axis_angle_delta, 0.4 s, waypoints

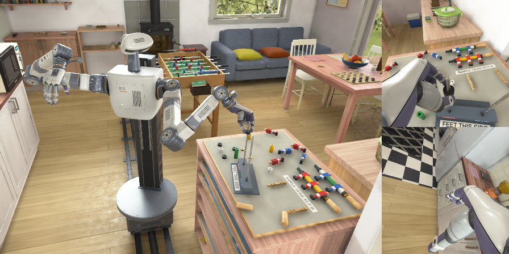R 360 -270 355, 0 0 -100, 100 0 0, 96, tips 15 -12 123, 21 106 124, 4 106 125, -13 107 122, -28 104 102. L 308 652 252, 47 27 -84, 51 -86 1, 11, tips 16 -28 125, 15 -64 126, 7 -44 67, -10 -42 60, -22 -40 54. Base. Camera 1520 584 932, -86 -15 -49, -18 98 2

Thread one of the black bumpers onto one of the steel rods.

right position: 0.0 0.0 0.0
left position: 0.0 0.1 -10.0; rotation: 0.00 0.00 -1.00 16.7; gripper: 0.0; thumb: 0.1 -0.7 -0.2; index: 0.1 0.7 -0.2; middle: 0.0 0.0 0.0; ring: 0.0 0.0 -0.1; little: 0.1 0.0 0.0
base: 0.0 0.0 0.0
